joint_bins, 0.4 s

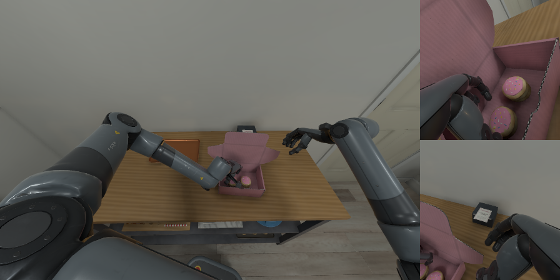R joints 31 42 -16 99 66 -77 27, 620 -182 244, -23 42 -88, 96 26 -13, 40, tips 17 19 124, 26 75 125, 6 75 124, -15 75 121. L joints 69 46 -109 106 15 -45 98, 522 29 49, 0 0 -100, -94 35 0, 36, tips 17 -10 113, 27 -83 115, 6 -43 70, -13 -40 63. Torso joints 779. Base. Head 18 45. Camera 128 24 697, 67 21 -71, 30 -95 0

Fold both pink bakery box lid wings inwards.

128 128 128 128 128 128 128 107 128 128 128 128 128 128 128 128 128 128 128 128 141 163 135 175 142 117 139 97 128 128 128 128 128 128 128 127 130 128 128 129 127 128 128 128 128 128
